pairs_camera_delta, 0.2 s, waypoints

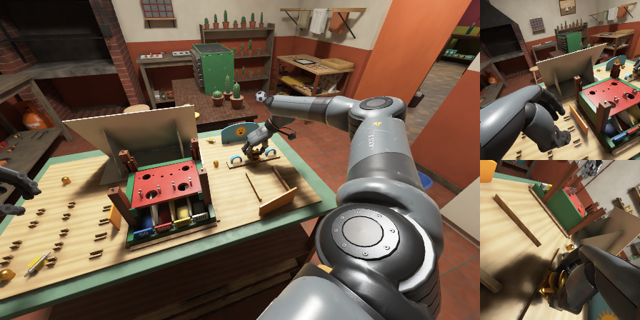R 66 -29 815, -7 60 79, -95 21 -24, 37, tips 17 19 123, 26 73 124, 6 74 124, -13 40 66. L -455 84 380, 40 62 68, 31 61 -74, 30, tips 16 -24 124, 26 -70 125, 6 -70 125, -13 -40 66. Base. Head -39 40. Camera 555, 0 -77 -64

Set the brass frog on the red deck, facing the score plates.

R: position x=+0 y=-4 z=-3 grip=-16 thumb thumb_x=+4 thumb_y=+38 thumb_z=-13 index index_x=-1 index_y=-19 index_z=-5 middle middle_x=+0 middle_y=-19 middle_z=-6 ring ring_x=+0 ring_y=+0 ring_z=-3 | L: position x=+0 y=+0 z=+0 grip=-1 thumb thumb_x=+0 thumb_y=+0 thumb_z=+0 index index_x=+0 index_y=+1 index_z=+0 middle middle_x=+0 middle_y=+0 middle_z=+0 ring ring_x=+0 ring_y=+0 ring_z=+0 | base forward=+0 left=+0 turn_left=+0.0
